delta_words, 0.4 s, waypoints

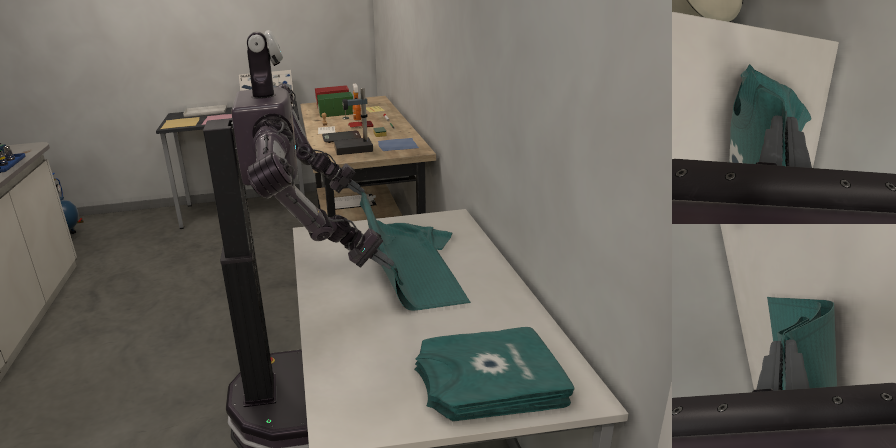R 101 871 1585, 74 67 7, -67 74 -7, 3. L 37 869 2218, 74 67 7, 67 -74 6, 3. Base. Camera 1048, -3 41 91, 100 7 0

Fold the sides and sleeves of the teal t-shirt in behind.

R left 34 down 30 near 4 tipright 2 close 3 L left 33 down 31 near 3 tipright 2 close 3
